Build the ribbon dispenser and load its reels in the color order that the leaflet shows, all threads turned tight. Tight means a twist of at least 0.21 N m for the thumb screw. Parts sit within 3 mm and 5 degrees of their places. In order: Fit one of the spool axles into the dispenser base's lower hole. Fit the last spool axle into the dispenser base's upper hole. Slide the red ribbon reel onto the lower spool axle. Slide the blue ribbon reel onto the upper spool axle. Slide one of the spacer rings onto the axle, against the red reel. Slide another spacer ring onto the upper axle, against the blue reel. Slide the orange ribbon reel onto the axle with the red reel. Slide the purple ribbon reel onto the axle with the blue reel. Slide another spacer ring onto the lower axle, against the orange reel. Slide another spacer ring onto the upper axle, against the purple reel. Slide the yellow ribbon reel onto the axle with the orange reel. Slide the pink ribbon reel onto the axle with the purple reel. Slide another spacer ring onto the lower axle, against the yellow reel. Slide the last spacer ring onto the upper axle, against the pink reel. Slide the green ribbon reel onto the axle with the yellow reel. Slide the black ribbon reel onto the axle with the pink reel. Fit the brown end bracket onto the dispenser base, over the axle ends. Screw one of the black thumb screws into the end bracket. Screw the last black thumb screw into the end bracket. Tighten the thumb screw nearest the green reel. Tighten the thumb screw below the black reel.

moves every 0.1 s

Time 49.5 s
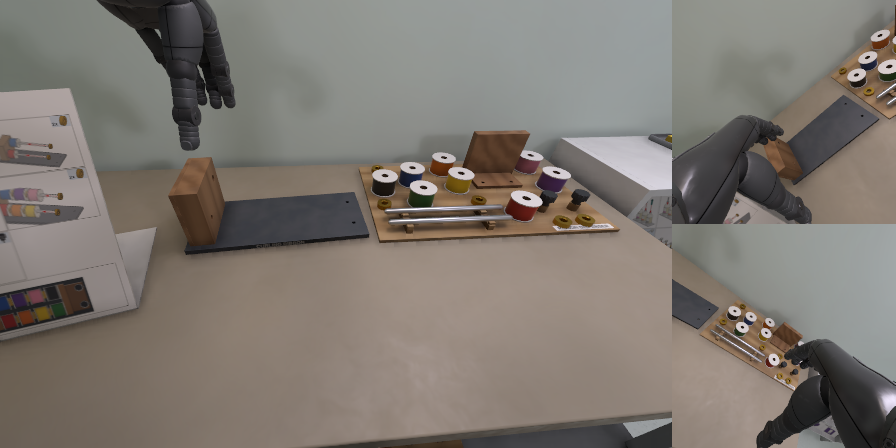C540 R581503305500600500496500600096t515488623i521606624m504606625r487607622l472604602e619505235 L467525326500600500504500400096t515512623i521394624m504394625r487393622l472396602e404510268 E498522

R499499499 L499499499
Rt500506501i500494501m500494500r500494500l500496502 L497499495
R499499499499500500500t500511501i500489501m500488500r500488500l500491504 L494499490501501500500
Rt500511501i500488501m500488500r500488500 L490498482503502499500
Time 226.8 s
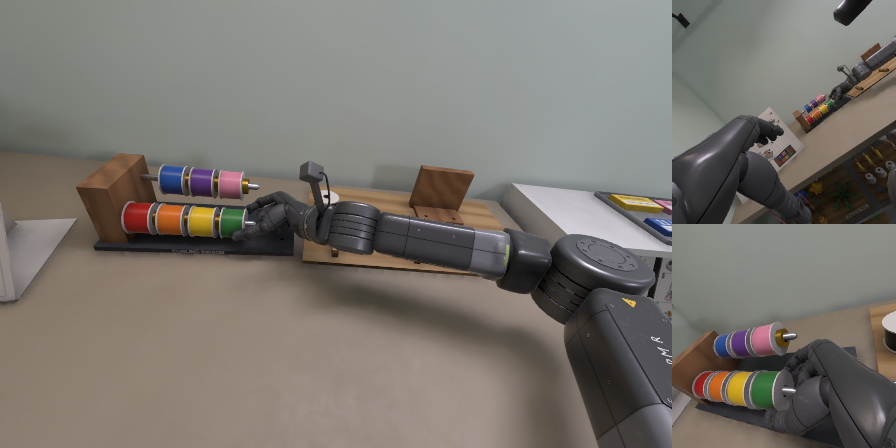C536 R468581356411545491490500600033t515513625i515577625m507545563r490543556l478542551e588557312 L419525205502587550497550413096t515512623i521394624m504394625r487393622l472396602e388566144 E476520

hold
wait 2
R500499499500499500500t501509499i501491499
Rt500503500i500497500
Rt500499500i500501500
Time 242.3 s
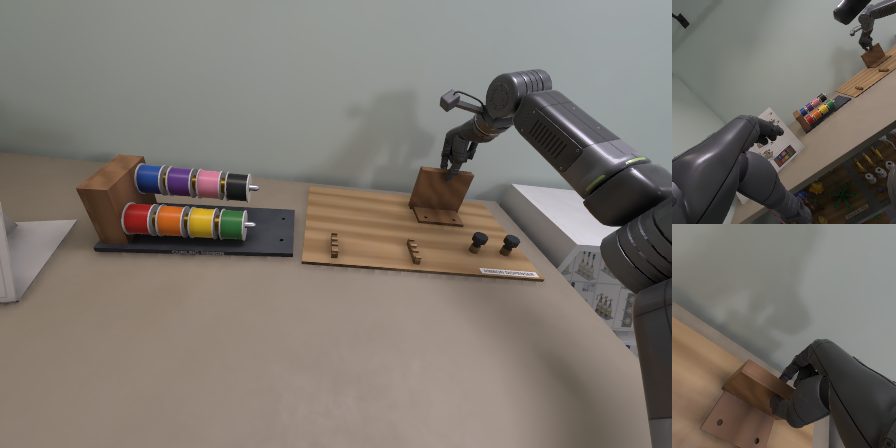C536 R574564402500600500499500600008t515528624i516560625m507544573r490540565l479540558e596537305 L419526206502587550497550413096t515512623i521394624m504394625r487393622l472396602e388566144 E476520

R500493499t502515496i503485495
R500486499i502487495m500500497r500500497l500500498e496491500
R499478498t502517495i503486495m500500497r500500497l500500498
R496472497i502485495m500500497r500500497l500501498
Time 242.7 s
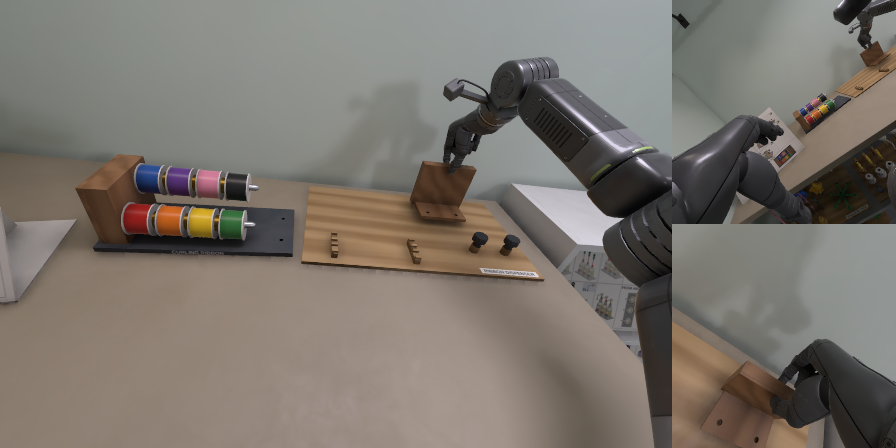C536 R574559402500600500499500600007t515529624i517559625m507544569r490540561l479540555e594534305 L419526206502587550497550413096t515512623i521394624m504394625r487393622l472396602e388566144 E476520

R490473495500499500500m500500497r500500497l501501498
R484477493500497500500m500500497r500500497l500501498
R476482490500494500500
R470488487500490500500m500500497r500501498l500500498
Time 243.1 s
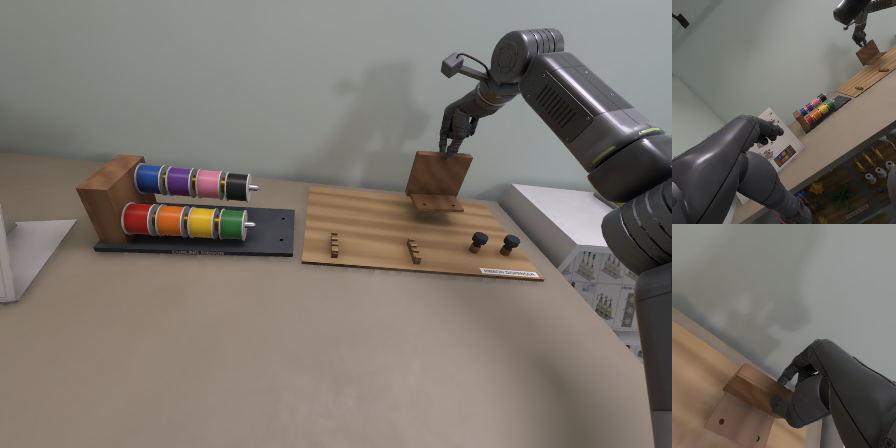C536 R566551399500600500493500600007t515529624i516559625m507544566r491540558l479541553e592530306 L419526206502587550497550413096t515512623i521394624m504394625r487393622l472396602e388566144 E476520

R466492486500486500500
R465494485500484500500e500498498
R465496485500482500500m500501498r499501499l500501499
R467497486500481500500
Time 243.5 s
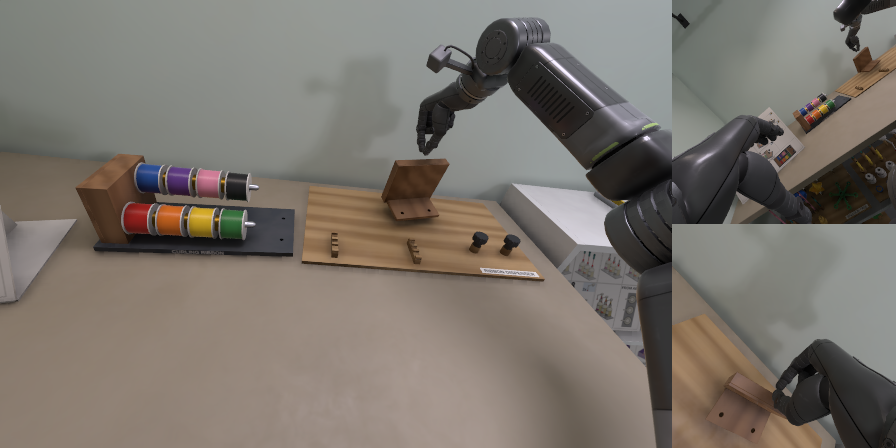C536 R552549393501600501470500595000t516539621i517550622m507545563r490541557l478541551e592529305 L419526206502587550497550413096t515512623i521394624m504394625r487393622l472396602e388566144 E476520

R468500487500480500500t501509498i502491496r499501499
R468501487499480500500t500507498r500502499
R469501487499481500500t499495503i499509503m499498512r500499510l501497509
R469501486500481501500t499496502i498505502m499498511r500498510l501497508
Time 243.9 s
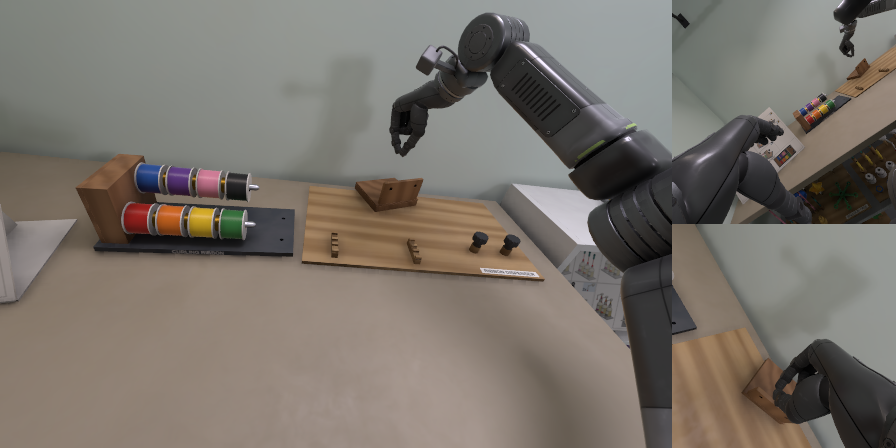C536 R539549388501600500445500583000t516537623i517553624m506543569r490541562l479539556e589531307 L419526206502587550497550413096t515512623i521394624m504394625r487393622l472396602e388566144 E476520

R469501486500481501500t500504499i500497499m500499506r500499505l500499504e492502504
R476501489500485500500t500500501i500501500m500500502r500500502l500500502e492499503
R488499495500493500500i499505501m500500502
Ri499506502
